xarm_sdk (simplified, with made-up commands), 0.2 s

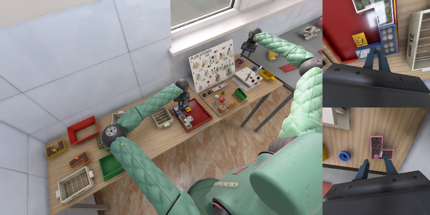R 731 -938 81, 0 0 -100, 96 27 0, 42. L 689 -163 63, 0 0 -100, 57 82 0, 15. Base. Camera 216 272 958, 50 -28 -82, -58 -81 -8
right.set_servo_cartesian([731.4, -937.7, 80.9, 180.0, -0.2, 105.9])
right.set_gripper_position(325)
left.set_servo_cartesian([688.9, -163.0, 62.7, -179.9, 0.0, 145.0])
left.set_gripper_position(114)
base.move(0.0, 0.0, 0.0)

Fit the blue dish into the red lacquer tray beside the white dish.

left.set_servo_cartesian([689.0, -162.8, 57.1, -179.9, 0.0, 145.0])
left.set_gripper_position(0)
